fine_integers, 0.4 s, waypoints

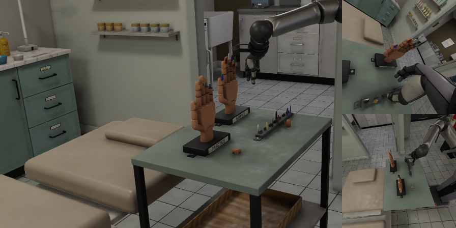R 502 -174 1068, -1 1 -100, 62 -79 -2, 36, tips 13 15 104, 20 63 106, 5 63 105, -8 33 55. Base. Camera -180 1204 1468, 57 -76 -31, -81 -58 -8
50196,-17359,106835,-29533,-10218,125,3580,1311,1478,10441,2032,6307,10574,500,6330,10543,-812,3342,5518,0,0,0

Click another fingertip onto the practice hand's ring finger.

43537,-28141,96503,-30532,-7319,116,3580,1324,1422,10404,2028,6300,10576,449,6299,10541,-810,3342,5529,-14,-3,-5
